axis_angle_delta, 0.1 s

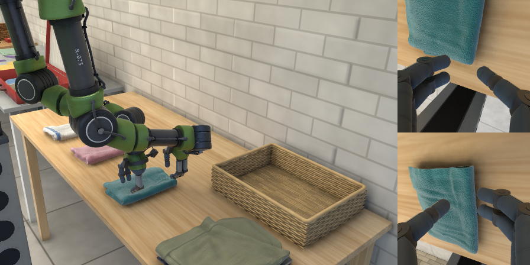R 446 -114 94, 1 39 -92, -1 -92 -39, 33, tips 0 -26 145, 12 24 147, -12 24 146. L 279 -110 94, 0 39 -92, -1 -92 -39, 32, tips 0 25 146, 12 -24 146, -12 -24 147. Base. Camera -262 -1109 777, 59 70 -41, 77 -63 2

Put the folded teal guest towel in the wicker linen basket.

right position: 0.0 0.0 0.2; rotation: -0.72 -0.19 -0.67 0.7; gripper: 3.3; thumb: 0.0 0.0 0.0; index: 0.0 0.1 0.0; middle: 0.0 0.0 0.0
left position: 0.1 0.0 0.2; rotation: -0.99 -0.06 -0.14 0.5; gripper: 3.2; thumb: 0.0 0.0 -0.1; index: 0.0 -0.1 0.0; middle: 0.0 0.0 0.0
